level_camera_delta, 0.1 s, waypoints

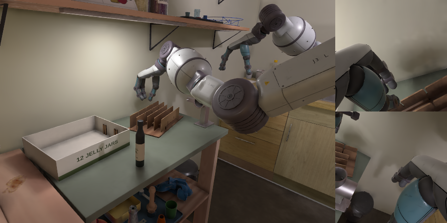R 325 135 1008, 0 100 0, -66 0 75, 119, tips 21 -14 152, 30 130 154, 6 130 155. L -85 287 990, -6 100 4, 91 7 -42, 14, tips 22 -41 153, 30 -75 154, 6 -75 155. Base. Camera 408, 2 34 94, 100 -5 0

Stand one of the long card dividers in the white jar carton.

R500500500 L499522502500501500499t500500500i500499500m500500500 B500500500
